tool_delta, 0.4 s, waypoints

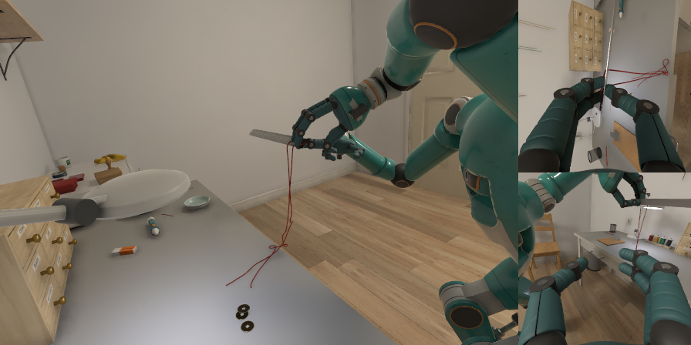R 217 236 807, -19 2 -98, -97 -16 18, 43, tips 0 -32 146, 12 28 147, -12 28 147. L 69 126 575, -89 45 -5, 43 88 20, 0, tips 0 7 144, 12 -4 147, -12 -5 146. Camera 395, -4 30 95, 99 13 0

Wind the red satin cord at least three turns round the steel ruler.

R478515503496502504496t500503500i500500500m500500500 L521418457481525511500t500471480i500525485m500524485
